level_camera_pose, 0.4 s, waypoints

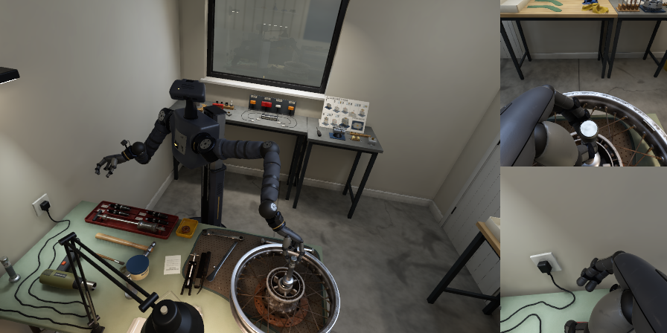R -682 903 1207, -27 57 -77, -94 0 33, 47, tips 15 16 124, 24 77 125, 6 78 125, -10 40 66, -21 39 60. L 262 880 714, 4 81 -59, -99 -2 -10, 14, tips 15 -32 124, 24 -61 125, 7 -61 125, -10 -43 56, -22 -42 51. Base. Camera 1157, 6 54 84, 99 -11 0
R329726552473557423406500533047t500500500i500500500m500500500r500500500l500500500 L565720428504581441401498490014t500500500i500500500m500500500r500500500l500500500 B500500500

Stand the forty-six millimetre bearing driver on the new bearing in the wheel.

L565722429502584446401496490001t504472488i497516493m498515493
